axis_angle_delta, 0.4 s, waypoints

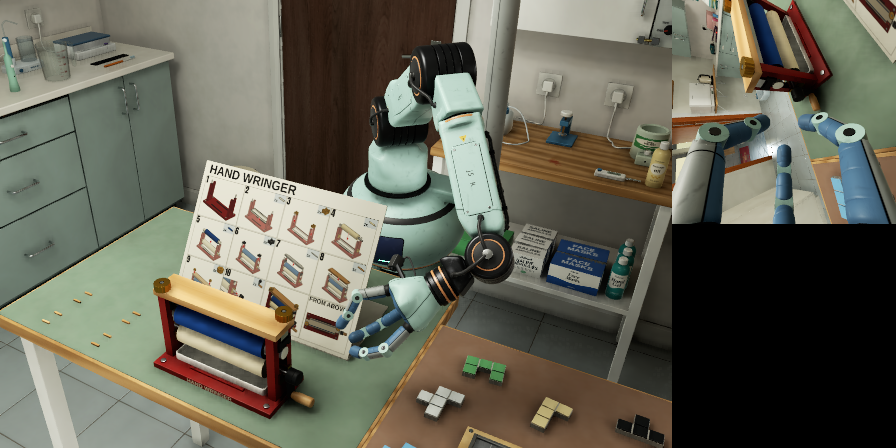R 575 195 153, 51 -68 -53, -9 57 -81, 37, tips 0 -26 146, 23 13 147, -23 14 146. Base. Camera 1287 550 816, -76 -42 -50, -49 87 1

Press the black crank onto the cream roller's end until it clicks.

position: 0.0 0.0 0.8; rotation: 0.94 0.28 0.18 1.6; gripper: 3.8; thumb: 0.0 0.0 0.0; index: 0.0 0.0 0.0; middle: 0.0 0.0 0.0
base: 0.0 0.0 -0.1
